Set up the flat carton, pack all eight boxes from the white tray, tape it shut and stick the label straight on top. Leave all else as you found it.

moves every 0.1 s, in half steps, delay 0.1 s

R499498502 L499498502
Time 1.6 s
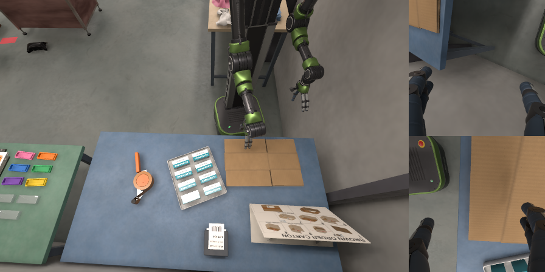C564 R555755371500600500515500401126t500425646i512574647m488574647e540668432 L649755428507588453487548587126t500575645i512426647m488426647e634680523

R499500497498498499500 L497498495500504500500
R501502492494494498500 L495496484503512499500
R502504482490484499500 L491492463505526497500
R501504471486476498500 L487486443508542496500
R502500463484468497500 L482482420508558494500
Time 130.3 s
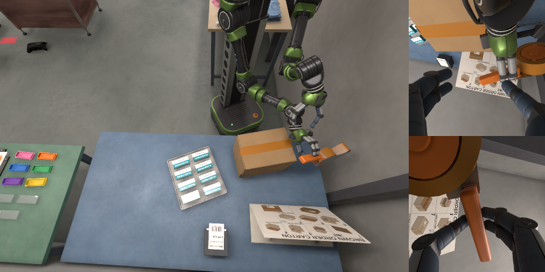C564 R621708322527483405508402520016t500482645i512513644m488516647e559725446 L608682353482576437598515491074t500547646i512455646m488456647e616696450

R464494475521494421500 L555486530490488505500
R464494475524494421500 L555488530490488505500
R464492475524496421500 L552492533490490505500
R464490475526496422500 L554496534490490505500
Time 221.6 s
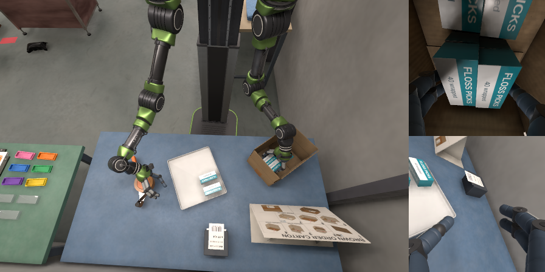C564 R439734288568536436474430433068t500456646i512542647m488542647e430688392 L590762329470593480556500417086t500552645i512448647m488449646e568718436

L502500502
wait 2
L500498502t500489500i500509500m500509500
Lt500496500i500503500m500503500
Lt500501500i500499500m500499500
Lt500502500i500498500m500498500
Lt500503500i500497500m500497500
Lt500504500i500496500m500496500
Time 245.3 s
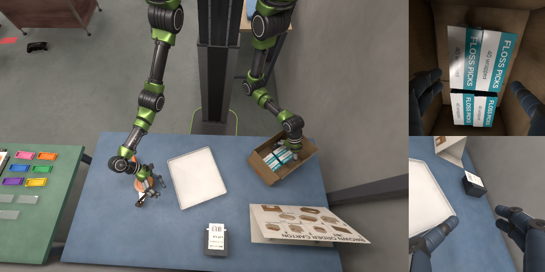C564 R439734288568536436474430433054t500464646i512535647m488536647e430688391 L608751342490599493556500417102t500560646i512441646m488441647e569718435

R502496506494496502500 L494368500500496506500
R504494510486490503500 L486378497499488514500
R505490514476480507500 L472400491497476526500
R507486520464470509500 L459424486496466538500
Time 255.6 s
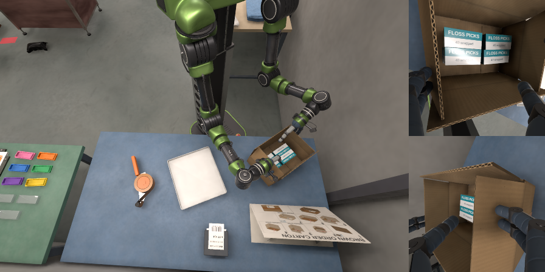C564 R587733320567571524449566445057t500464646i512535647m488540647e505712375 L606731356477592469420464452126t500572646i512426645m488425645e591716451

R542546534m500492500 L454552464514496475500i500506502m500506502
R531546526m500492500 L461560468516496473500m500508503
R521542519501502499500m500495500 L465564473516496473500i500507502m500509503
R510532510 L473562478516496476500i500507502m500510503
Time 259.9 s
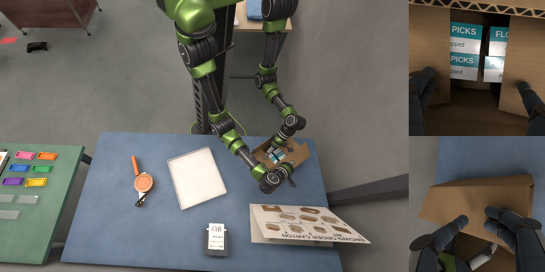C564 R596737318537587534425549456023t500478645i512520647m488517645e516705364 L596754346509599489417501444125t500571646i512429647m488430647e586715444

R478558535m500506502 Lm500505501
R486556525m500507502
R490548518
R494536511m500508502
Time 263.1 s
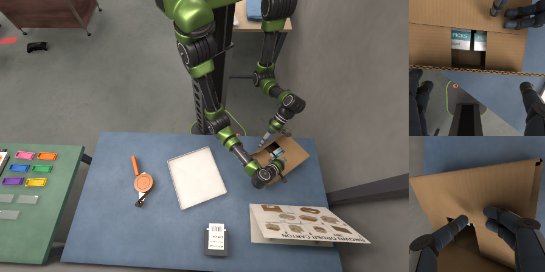C564 R592746323537587534425549455024t500478645i512518646m488520647e513708369 L587733353502599483417492445126t500575645i512422645m488426647e585716448

Ri500526503m500510502 L530552454i500520506
L525558459
Ri500526504 L517556469
L514550478i500510503
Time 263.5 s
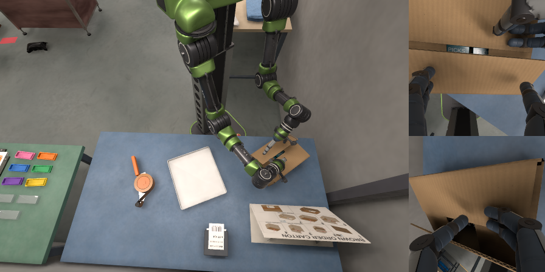C564 R592746323536587534425549455024t500478645i512519646m488521647e513708369 L592741346498598482417488445126t500575645i512433649m488426647e587715445

Ri500527504 L509538486i500507502
L504526493i500503501
Ri500528504m500509502 L503516497i500500501m500501500
Li500497499
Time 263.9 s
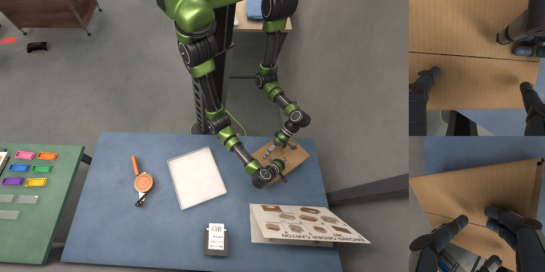C564 R592746323536587534425549455024t500478645i512519646m488521647e513708369 L593746344498598481417488445126t500575645i512437650m488424646e587714444

Li500496499
Li500493498m500502500
Ri500529504 L504514499i500492497m500503501
R499518501t500495500i500535503m500514502 L504512499i500490497
R501510501t500487500i500545500m500524501 L503506500i500489496
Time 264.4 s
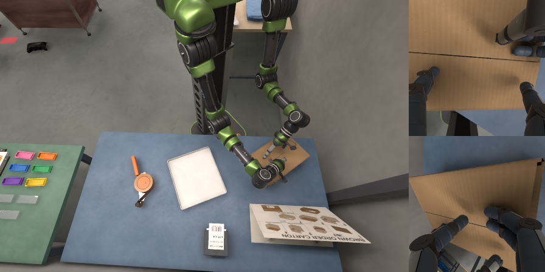C564 R592746323536587534425549455025t500478645i512519646m488521647e513708369 L593746344499598481417488446126t500575645i512433649m488424646e587714444

R504500499t500481500i500554497m500533499 L500494503i500494498m500504502
R507482490i500557494m500535498 L496476510i500498499
R512468483i500554492m500531497 L488458517497502503500
R517452472503502500500i500546491m500522497 L478446529
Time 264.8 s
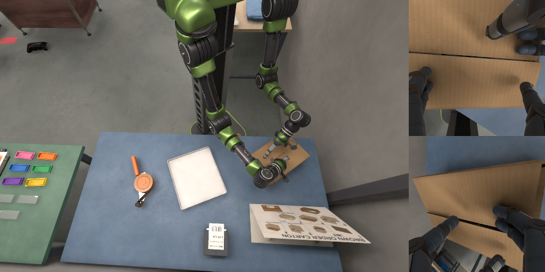C564 R594743322536587534425549455067t500460645i512542646m488546646e515707367 L593743345498598481417488446126t500575645i512425646m488426647e587715445

R523440464i500533492m500501500 L473438541i500501500m500501500
R518434455500502500500i500514496m500486502 L478438552500500503500i500502501m500499499
R502436453497502503500i500495502m500482502 L491442559500496503500m500498499
R468446459493504507500i500469507m500485501 L516450562501492501500
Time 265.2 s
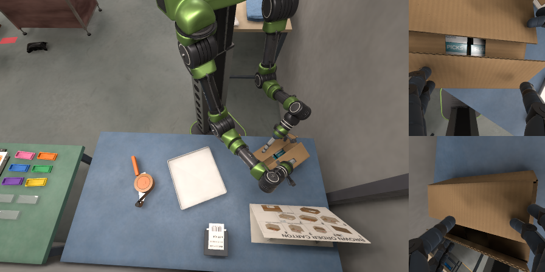C564 R597733315536587534424549457089t500459645i512579639m488551646e518702361 L589733351497598481417487446126t500575645i512426646m488428647e585716449

R434458467489508508500i500465507m500493500 L540458561501486501500
R396480479486512514500i500472504 L567464557501484501500
R373502490483514517500 L586470553501480501500
R361528498481514521500 L595476552503480500500
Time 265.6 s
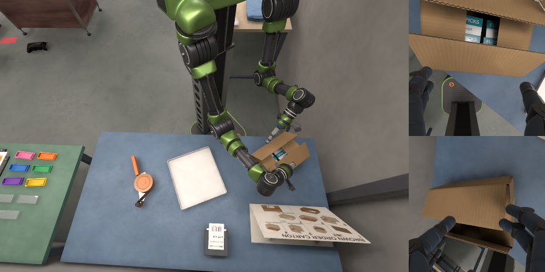C564 R585727309532591527419541458067t500459645i512545647m488541646e512705362 L597726362497598480421486440126t500575645i512426647m488427647e586717454

R363548505483516522500 L597480551503478500500
R365566514483516525500 L598482549501478501500
R370576518483516525500i500499500 L598482549500478500500
R374582525483514525500 L596482549500478500500
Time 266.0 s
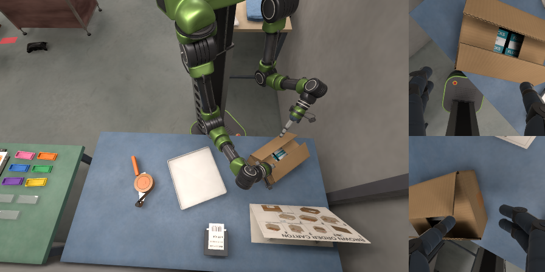C564 R561735310522597514411526462065t500459645i512541647m488541646e502712374 L614722370499598481430485430126t500575645i512426647m488427647e589717455

R379584528483512525500 L593482549499480499500
R389578530486510525500 L584484546499482499500
R403568527487508524500 L574486542499484499500
R426550522490506518500 L556490532499486499500
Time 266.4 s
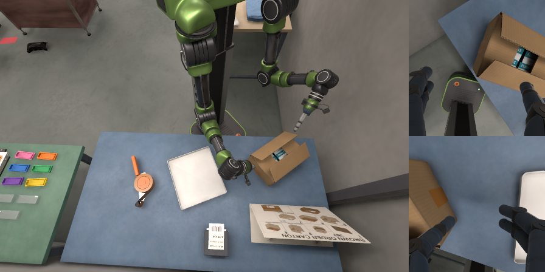C564 R540750314508600503406509467065t500459645i512541647m488541646e495717388 L630719379501598480439485422126t500575645i512426647m488427647e593716456

R449536516493504513500 L538494522500490500500
R473520510 L520496512
R489508506
hold
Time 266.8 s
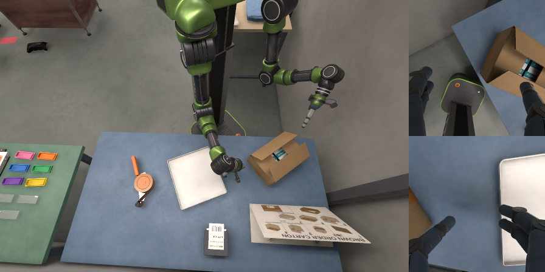C564 R532756316502600499405501469065t500459645i512541647m488541646e493718393 L636718382502598480443484419126t500575645i512426647m488427647e595716456

L500500503
hold
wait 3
R497498503
hold
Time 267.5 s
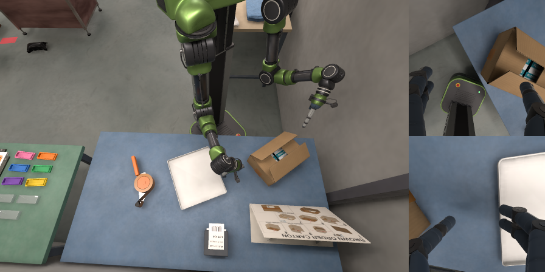C564 R532756316501600499405501469065t500459645i512541647m488541646e493718393 L636718382502598480443485419126t500575645i512426647m488427647e595716456

hold
hold
hold
B497497500
B493491499
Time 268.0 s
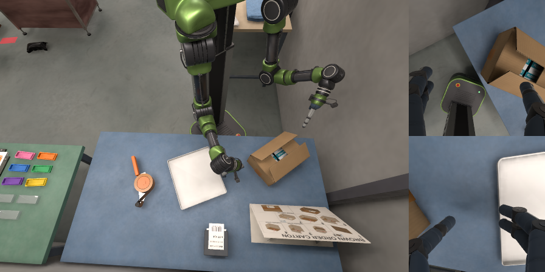C564 R531756316501600499405501469065t500459645i512541647m488541646e493718393 L636718382502598480443485419126t500575645i512426647m488427647e594716456

B487483498
B482476498
B476470497
B471465496
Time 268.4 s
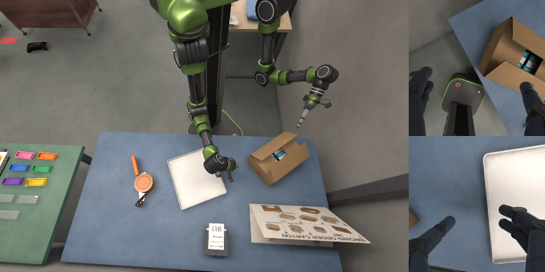C564 R519755316501600499405501470065t500459645i512541647m488541646e481718394 L624718382502598480443484419126t500575645i512426647m488427647e582716456

B467460495
B464455495
B461451495
B458447495
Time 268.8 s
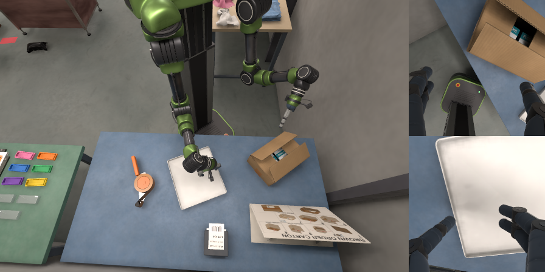C564 R493755318501600499404501471065t500459645i512541647m488541646e456718396 L600718382502598480442484420126t500575645i512426647m488427647e559716457

B456445494
B455444494
B455443494
B455443494
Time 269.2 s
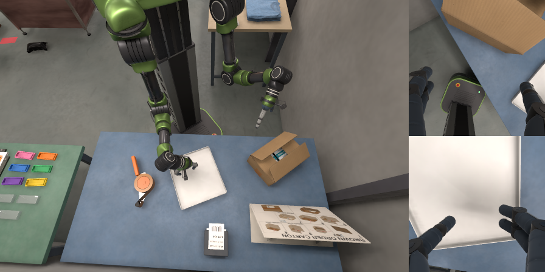C564 R460756320501600499404501473065t500459645i512541647m488541646e425718398 L568718382501598480440485421126t500575645i512426647m488427647e529716457

B455444494
B456446494
B459449494
B462453495
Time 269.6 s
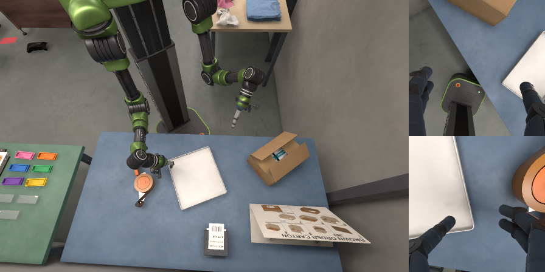C564 R429756322501600499403501475065t500459645i512541647m488541646e395718401 L537718382501598480439485422126t500575645i512426647m488427647e500716459

B465457496
B469461496
B474467496
B479473497
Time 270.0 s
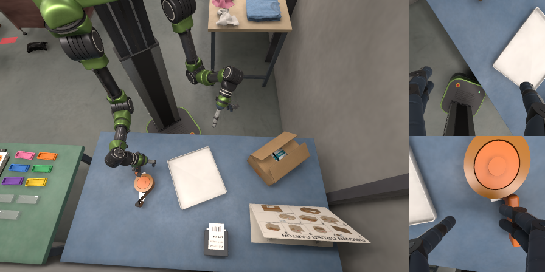C564 R406756324501600499403501476065t500459645i512541647m488541646e374718404 L515718383501598480438485423126t500575645i512426647m488427647e479716460

B484480498
B489486499
B495493499
hold
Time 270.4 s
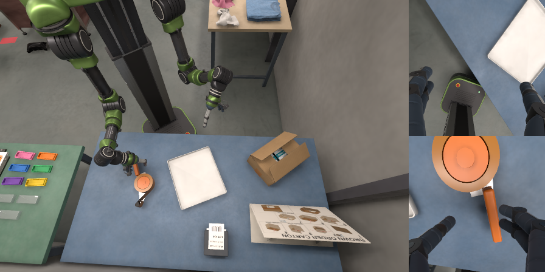C564 R397756325501600499403501476065t500459645i512541647m488541646e365718405 L506718383501598480438485423126t500575645i512426647m488427647e471716460

hold
hold
hold
hold
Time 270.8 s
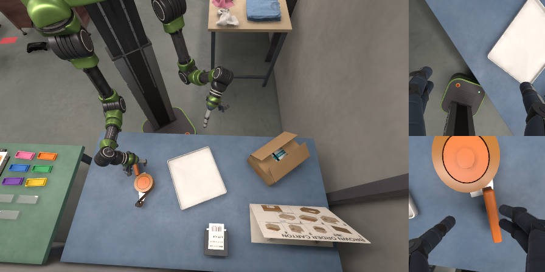C564 R398756325501600499403501476065t500459645i512541647m488541646e365718405 L507718383501598480438485423126t500575645i512426647m488427647e471716460

hold
hold
hold
R493506496500498500500
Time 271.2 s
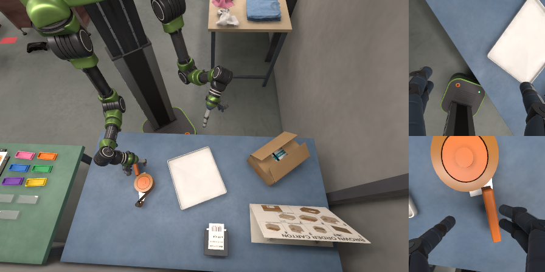C564 R397756325501600499403501476065t500459645i512541647m488541646e365718405 L507718383501598480438485423126t500575645i512426647m488427647e471716460

R485512492499496501500
R477518487499492501500
R472518486500488503500
R475516486501486501500
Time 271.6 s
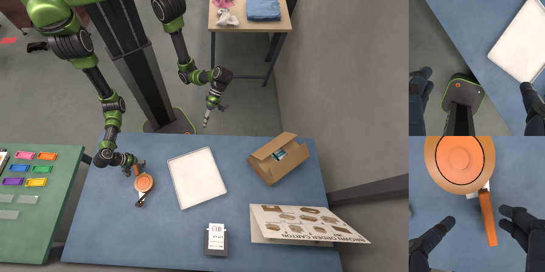C564 R394758323500600499404500472065t500459645i512541647m488541646e365717403 L507718383501598480438485423126t500575645i512426647m488427647e471716460

R480512490504488501500
R488506495503492500500
hold
hold
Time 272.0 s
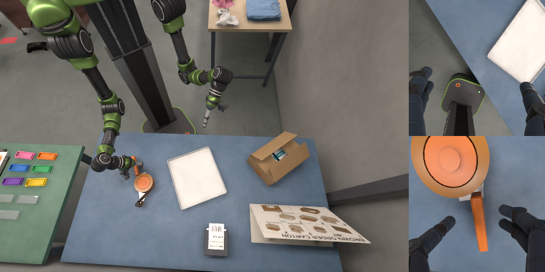C564 R392760321500600500406500467065t500459645i512541647m488541646e365717400 L507718383501598480438485423126t500575645i512426647m488427647e471716460

hold
R499506501499498501500t500509500i500492500m500491500
R501514501t500512500i500488500m500488500
R501526501500496500500t500512500i500488500m500488500
R501536501500496500500t500512500i500488500m500488500
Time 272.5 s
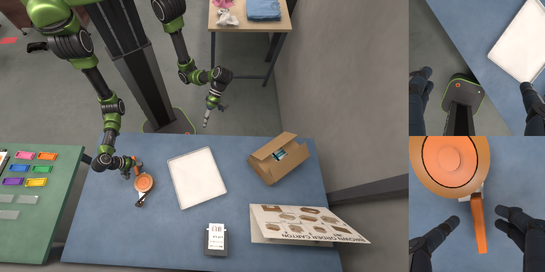C564 R392762322500600500406500466045t500469645i512531647m488531646e365717401 L507718383501598480438485423126t500575645i512426647m488427647e471716460

R500544503500494500500t500512500i500487500m500488500
R500546503t500512500i500487500m500488500
R500540503t500512500i500487500m500488500
R499530501t500501500i500498499m500499500
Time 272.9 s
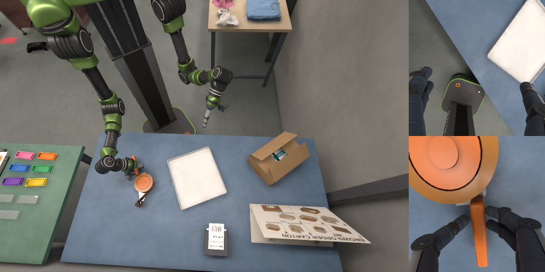C564 R392770321500600500407500463019t500482646i512518648m488518647e365717401 L507718383501598480438485423126t500575645i512426647m488427647e471716460

R500518503t500506497i500494497m500496498
R500512503t500515492i500488494m500490495
Rt500521489i500484493m500485493
Rt500519491m500486494
